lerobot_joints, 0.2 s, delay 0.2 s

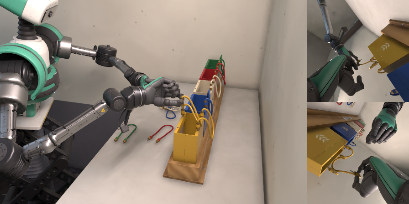R joints 6 57 14 118 67 -29 -89, 583 -361 271, 95 -30 -8, 31 95 0, 0, tips 19 35 107, 19 56 107, 6 45 63, -10 43 56, -22 42 51. L joints 80 14 -86 89 127 9 -145, 558 -233 239, 87 -49 9, 50 87 -3, 10, tips 18 -30 106, 18 -65 107, 6 -43 73, -10 -41 62, -22 -40 56. Torso joints 248. Base. Camera 388 -1156 641, 11 90 -42, 99 -12 -1
{"right_j1.pos": 6.2, "right_j2.pos": 57.5, "right_j3.pos": 13.9, "right_j4.pos": 118.3, "right_j5.pos": 66.8, "right_j6.pos": -28.8, "right_j7.pos": -89.0, "right_grip.pos": 0, "right_thumb_x.pos": 19.2, "right_thumb_y.pos": 35.1, "right_thumb_z.pos": 106.6, "right_index_x.pos": 19.3, "right_index_y.pos": 55.6, "right_index_z.pos": 107.2, "right_middle_x.pos": 6.3, "right_middle_y.pos": 45.5, "right_middle_z.pos": 62.9, "right_ring_x.pos": -9.9, "right_ring_y.pos": 42.9, "right_ring_z.pos": 55.8, "right_little_x.pos": -21.9, "right_little_y.pos": 41.5, "right_little_z.pos": 50.6, "left_j1.pos": 80.1, "left_j2.pos": 13.9, "left_j3.pos": -85.7, "left_j4.pos": 88.7, "left_j5.pos": 127.1, "left_j6.pos": 9.0, "left_j7.pos": -145.2, "left_grip.pos": 10, "left_thumb_x.pos": 18.2, "left_thumb_y.pos": -29.5, "left_thumb_z.pos": 106.4, "left_index_x.pos": 17.9, "left_index_y.pos": -64.9, "left_index_z.pos": 107.5, "left_middle_x.pos": 5.9, "left_middle_y.pos": -43.2, "left_middle_z.pos": 72.9, "left_ring_x.pos": -9.7, "left_ring_y.pos": -40.6, "left_ring_z.pos": 61.9, "left_little_x.pos": -21.9, "left_little_y.pos": -39.8, "left_little_z.pos": 55.9, "t1.pos": 247.7, "forward.pos": 0.0, "left.pos": 0.0, "turn_left.pos": 0.0}

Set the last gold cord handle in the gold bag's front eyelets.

{"right_j1.pos": -0.5, "right_j2.pos": 54.2, "right_j3.pos": 13.3, "right_j4.pos": 118.3, "right_j5.pos": 66.9, "right_j6.pos": -23.1, "right_j7.pos": -94.1, "right_grip.pos": 0, "right_thumb_x.pos": 20.7, "right_thumb_y.pos": 48.3, "right_thumb_z.pos": 100.4, "right_index_x.pos": 21.6, "right_index_y.pos": 41.8, "right_index_z.pos": 97.5, "right_middle_x.pos": 6.3, "right_middle_y.pos": 45.5, "right_middle_z.pos": 62.9, "right_ring_x.pos": -10.0, "right_ring_y.pos": 43.1, "right_ring_z.pos": 55.6, "right_little_x.pos": -21.5, "right_little_y.pos": 41.9, "right_little_z.pos": 51.1, "left_j1.pos": 80.3, "left_j2.pos": 14.0, "left_j3.pos": -85.8, "left_j4.pos": 88.7, "left_j5.pos": 126.6, "left_j6.pos": 9.0, "left_j7.pos": -144.6, "left_grip.pos": 10, "left_thumb_x.pos": 17.7, "left_thumb_y.pos": -29.0, "left_thumb_z.pos": 106.5, "left_index_x.pos": 17.6, "left_index_y.pos": -64.6, "left_index_z.pos": 107.5, "left_middle_x.pos": 6.0, "left_middle_y.pos": -43.4, "left_middle_z.pos": 74.5, "left_ring_x.pos": -9.7, "left_ring_y.pos": -40.7, "left_ring_z.pos": 65.1, "left_little_x.pos": -21.8, "left_little_y.pos": -39.9, "left_little_z.pos": 58.7, "t1.pos": 247.8, "forward.pos": 0.0, "left.pos": 0.0, "turn_left.pos": 0.0}
